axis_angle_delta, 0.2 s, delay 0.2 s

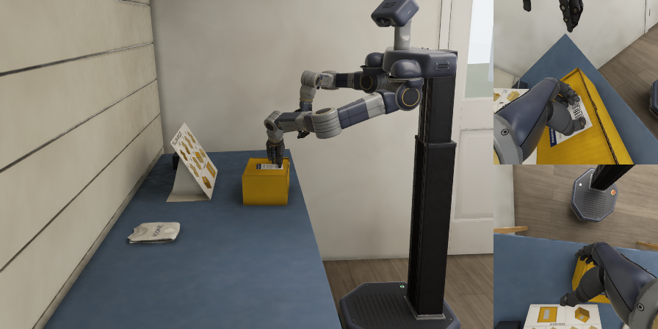R 432 -255 260, 67 -39 -64, -56 31 -77, 91, tips 15 -6 124, 21 100 126, 4 99 125, -13 99 122, -27 97 106. L 513 -70 141, 0 0 -100, 3 100 0, 35, tips 15 -21 124, 21 -72 126, 5 -72 125, -13 -73 122, -28 -75 110. Base. Camera 591 1900 728, 3 -96 -29, -100 -2 -4

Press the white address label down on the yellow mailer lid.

right position: 0.0 0.0 0.0; thumb: 0.0 0.0 0.0; index: 0.0 0.0 0.0; middle: 0.0 0.0 0.0; ring: 0.0 0.0 0.0; little: -0.1 0.3 -0.2
left position: 0.0 0.1 0.3; rotation: 0.84 0.53 0.12 0.1; gripper: 3.6; thumb: 0.0 0.0 0.0; index: 0.1 -0.1 0.0; middle: -0.1 -0.1 0.1; ring: 0.0 0.0 0.0; little: 0.0 0.0 0.0
